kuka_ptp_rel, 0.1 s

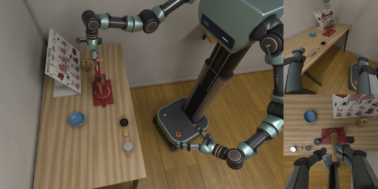R joints 55 7 57 4 -106 106, 676 -297 371, 9 -1 -100, -35 -94 -2, 21, tips 0 -19 146, 12 19 147, -12 20 147. L joints -7 43 83 112 -73 -13, 445 301 254, 29 -86 -41, -96 -27 -11, 126, tips 0 75 145, 12 -74 147, -12 -74 147. Torso joints 927. Base. Camera 856 451 1152, -31 -44 -84, -86 51 5

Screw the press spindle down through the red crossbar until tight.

R: PTP_REL {A1 -2.88, A2 -0.90, A3 5.07, A4 -0.95, A5 1.62, A6 0.56}
R: GRIP(20.8)
